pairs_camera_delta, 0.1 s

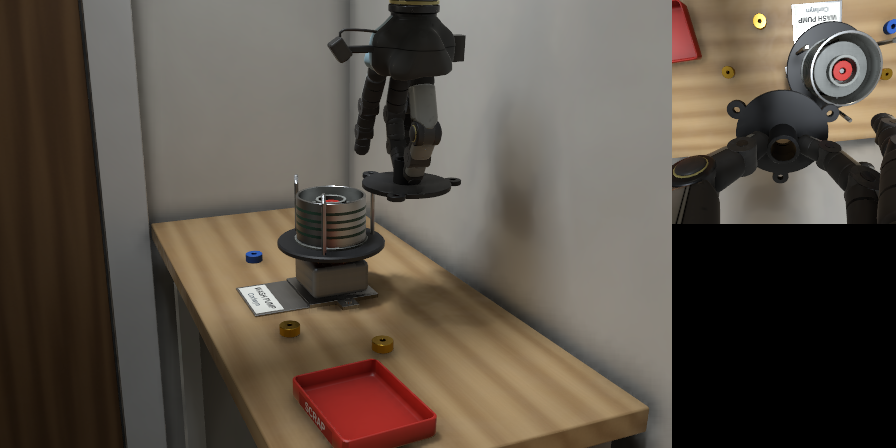R 88 -80 930, -1 94 34, -24 -34 91, 28, tips 0 -27 175, 30 99 175, 0 24 177, -30 95 177. Camera 409, 0 -95 -31

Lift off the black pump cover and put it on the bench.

position x=+33 y=+35 z=-10 rotation rx=+0.1 ry=+3.6 rz=+0.5 grip=-15 thumb thumb_x=+0 thumb_y=+17 thumb_z=-6 index index_x=+0 index_y=+0 index_z=+0 middle middle_x=+0 middle_y=-27 middle_z=-11 ring ring_x=+0 ring_y=+1 ring_z=-1
